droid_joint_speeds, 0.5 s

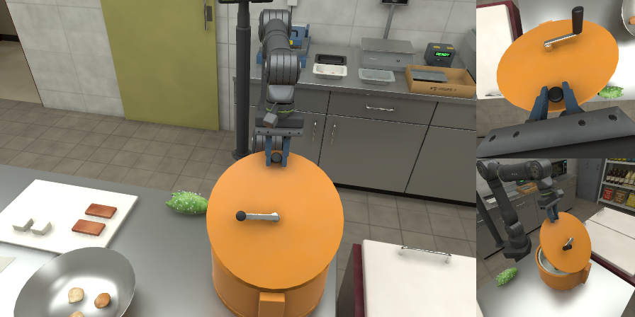R joints 34 0 81 0 85 1, 366 -239 404, 19 -14 -97, -58 -81 0, 28. Camera 924 -699 951, -68 42 -60, 53 85 0

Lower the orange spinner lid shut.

[-0.01, -0.27, 0.69, 0.00, -0.31, 0.00, 1.00]
